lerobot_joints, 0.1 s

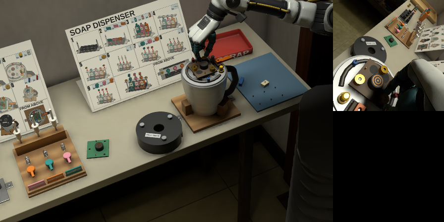R joints 10 50 104 71 -77 -29, 455 -383 1003, -1 0 -100, 75 66 -1, 5, tips 7 33 123, 16 61 126, 7 44 65, -10 41 58, -22 40 52. Torso joints 452. Base. Camera 206 1011 2150, 19 -69 -70, -98 -20 -7
{"j1.pos": 10.0, "j2.pos": 50.0, "j3.pos": 103.9, "j4.pos": 70.5, "j5.pos": -76.5, "j6.pos": -29.3, "grip.pos": 5, "thumb_x.pos": 7.2, "thumb_y.pos": 32.9, "thumb_z.pos": 122.8, "index_x.pos": 15.5, "index_y.pos": 61.0, "index_z.pos": 125.7, "middle_x.pos": 6.6, "middle_y.pos": 44.1, "middle_z.pos": 65.1, "ring_x.pos": -9.6, "ring_y.pos": 40.9, "ring_z.pos": 57.6, "little_x.pos": -21.8, "little_y.pos": 40.3, "little_z.pos": 52.1, "t1.pos": 451.7, "forward.pos": 0.0, "left.pos": 0.0, "turn_left.pos": 0.0}

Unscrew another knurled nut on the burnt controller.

{"j1.pos": 3.3, "j2.pos": 48.8, "j3.pos": 112.2, "j4.pos": 52.0, "j5.pos": -70.6, "j6.pos": -0.1, "grip.pos": 13, "thumb_x.pos": 13.8, "thumb_y.pos": 27.2, "thumb_z.pos": 123.9, "index_x.pos": 15.0, "index_y.pos": 66.1, "index_z.pos": 124.9, "middle_x.pos": 6.6, "middle_y.pos": 42.1, "middle_z.pos": 69.3, "ring_x.pos": -9.5, "ring_y.pos": 39.9, "ring_z.pos": 61.6, "little_x.pos": -20.8, "little_y.pos": 38.8, "little_z.pos": 56.3, "t1.pos": 451.7, "forward.pos": 0.0, "left.pos": 0.0, "turn_left.pos": 0.0}
